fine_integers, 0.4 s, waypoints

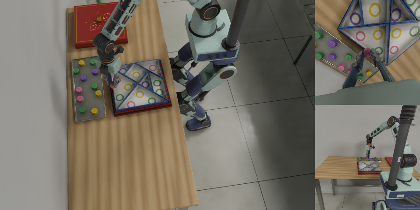R 523 237 93, 1 1 -100, -84 54 0, 28. Base. Camera 420 1099 1378, -6 -48 -88, -99 15 -1
52315,23677,9348,-14985,27409,81,2781,0,0,0

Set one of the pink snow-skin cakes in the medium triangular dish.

37781,16330,9231,-13382,28343,14,2699,-6,9,0
